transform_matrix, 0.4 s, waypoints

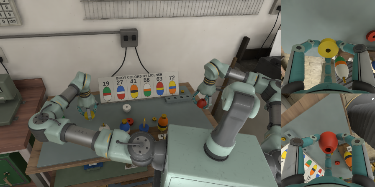R 510 -75 212, 1 0 -100, -80 60 -1, 48, tips 0 -32 146, 28 16 146, -28 16 146. L 357 558 156, 0 1 -100, 86 -52 0, 48, tips 0 32 146, 28 -16 146, -27 -16 145. Base. Camera -291 187 890, 77 10 -63, 15 -99 3
right matrix: -0.599 -0.801 0.006 0.510 -0.801 0.599 -0.004 -0.075 0.000 -0.007 -1.000 0.212; gripper: 0.048; thumb: 0.000 -0.032 0.146; index: 0.028 0.016 0.146; middle: -0.028 0.016 0.146
left matrix: 0.518 0.856 0.002 0.357 0.855 -0.518 0.009 0.558 0.009 -0.003 -1.000 0.156; gripper: 0.048; thumb: 0.000 0.032 0.146; index: 0.028 -0.016 0.146; middle: -0.027 -0.016 0.145
base: 0.000 0.000 0.000

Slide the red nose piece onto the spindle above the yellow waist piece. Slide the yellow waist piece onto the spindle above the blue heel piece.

right matrix: -0.572 -0.821 0.005 0.510 -0.821 0.572 -0.005 -0.076 0.001 -0.007 -1.000 0.229; gripper: 0.033; thumb: 0.000 -0.012 0.138; index: 0.002 0.002 0.134; middle: -0.003 0.001 0.134
left matrix: 0.525 0.851 -0.007 0.357 0.851 -0.525 0.000 0.451 -0.004 -0.006 -1.000 0.195; gripper: 0.033; thumb: 0.000 0.010 0.137; index: 0.000 0.000 0.132; middle: 0.000 0.000 0.131
